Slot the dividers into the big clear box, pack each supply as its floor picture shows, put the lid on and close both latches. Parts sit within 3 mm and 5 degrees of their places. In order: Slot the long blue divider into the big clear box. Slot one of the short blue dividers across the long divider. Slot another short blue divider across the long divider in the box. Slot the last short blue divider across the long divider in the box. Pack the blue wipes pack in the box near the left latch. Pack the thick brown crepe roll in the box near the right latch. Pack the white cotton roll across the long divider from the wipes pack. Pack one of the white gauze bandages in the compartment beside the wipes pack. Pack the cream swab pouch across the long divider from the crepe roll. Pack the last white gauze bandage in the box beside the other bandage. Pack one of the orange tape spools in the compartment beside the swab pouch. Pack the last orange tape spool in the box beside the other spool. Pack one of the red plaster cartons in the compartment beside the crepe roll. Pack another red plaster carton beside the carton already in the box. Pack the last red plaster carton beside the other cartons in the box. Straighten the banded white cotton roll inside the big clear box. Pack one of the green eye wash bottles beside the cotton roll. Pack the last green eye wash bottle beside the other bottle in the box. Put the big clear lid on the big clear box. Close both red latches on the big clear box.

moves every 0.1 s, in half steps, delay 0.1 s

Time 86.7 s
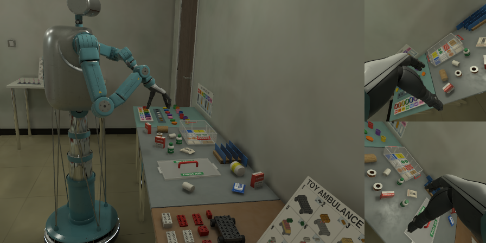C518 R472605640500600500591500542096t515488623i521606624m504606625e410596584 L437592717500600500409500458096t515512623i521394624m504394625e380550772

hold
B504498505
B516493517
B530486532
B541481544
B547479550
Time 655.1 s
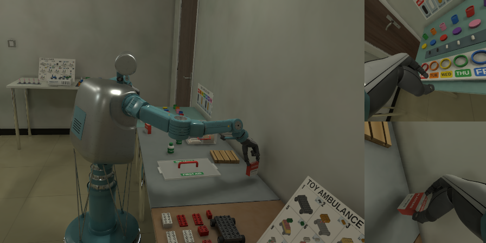C518 R595650584526591468577500564037t515510625i515579626m507544568e503603547 L408650847500600500433500426012t515472624i515434626m506457574e355610769

R464478600500476500500
R464480600502476501500
R464482600502476501500e517504518
R464484600500476500500
R464484600500478500500
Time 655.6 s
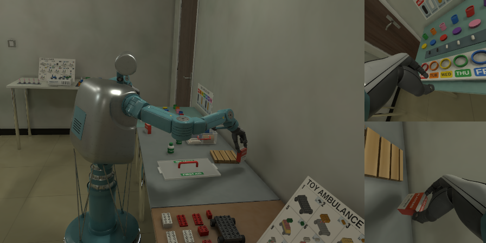C518 R586645610533591475561500579036t515510625i515579626m507544567e507604552 L408650847500600500433500426012t515472624i515434626m506457574e355610769

R466486601499478502500
R466486601500476500500
R466488601502476501500
R464488600502476501500t499505499i501495499m500500499
R464488600500476500500
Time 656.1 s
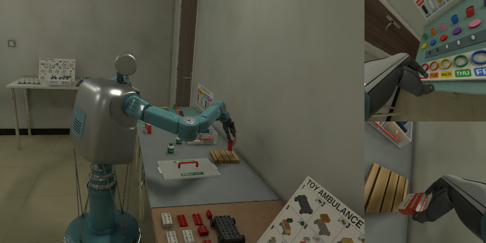C518 R576641640537591483541500591036t515510625i515578625m507544567e514609563 L408650847500600500433500426012t515472624i515434626m506457574e355610769

R464490600500476500500e529508558
R466492601500476500500e528504562
R466490601502478501500
R464492600502478501500
R464492600500476500500
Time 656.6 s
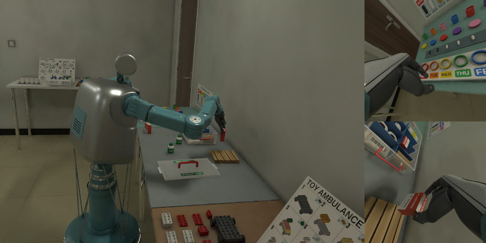C518 R568639665539591491523500597036t514510624i515578625m507544566e521611580 L408650847500600500433500426012t515472624i515434626m506457574e355610769

R466492601500476500500
R466492601500476500500
R464496600500476500500
R464496600501476498500
R464496602502478501500
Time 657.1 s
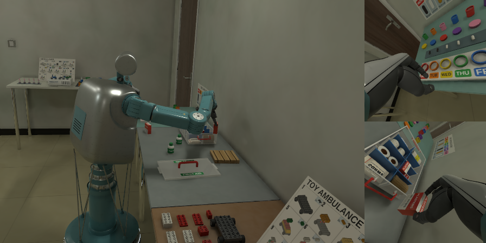C518 R558637692541591499501500600036t514510624i515578625m507544566e524612602 L408650847500600500433500426012t515472624i515434626m506457574e355610769

R466496601502478501500e495488585
R468500597500478500500
R470502591501478498500
R475508570501482498500
R483510545503488499500
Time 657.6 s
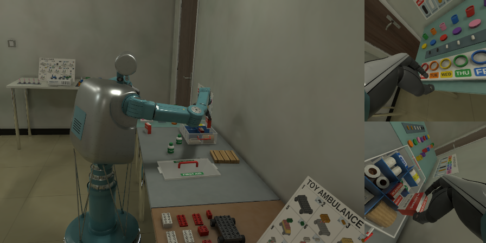C518 R550637716540591507481500598036t514510624i515578625m507544566e520610623 L408650847500600500433500426012t515472624i515434626m506457574e355610769

R492506523
hold
R500500500500500500500t501506500
hold
R500502500
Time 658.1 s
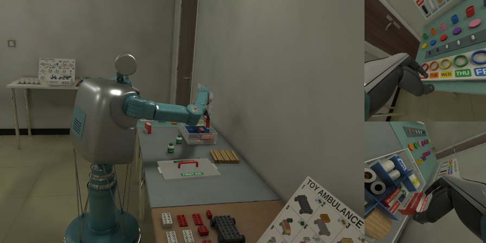C518 R549638719540591509479500598036t515510624i515578625m507544566e520610625 L408650847500600500433500426012t515472624i515434626m506457574e355610769

R499518502499500502500
R499534504497502503500
R499546502
R500550500
R501552498
